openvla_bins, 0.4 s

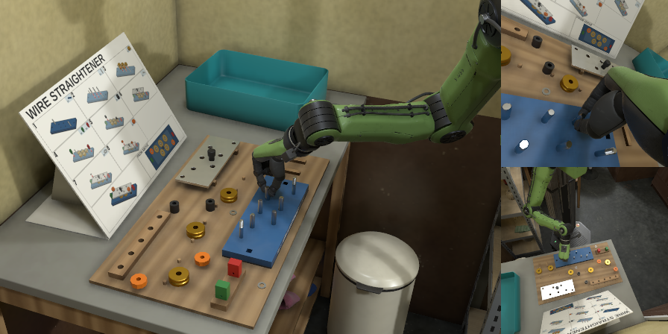R 38 45 1298, -2 83 55, -72 -39 57, 0, tips 16 37 124, 17 56 125, 6 45 62, -10 43 56. Base. Camera 808, 2 -83 -55

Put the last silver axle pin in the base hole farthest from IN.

128 125 125 128 130 129 4 126 116 131 127 140 132 128 128 128 128 128 128 128 128 128
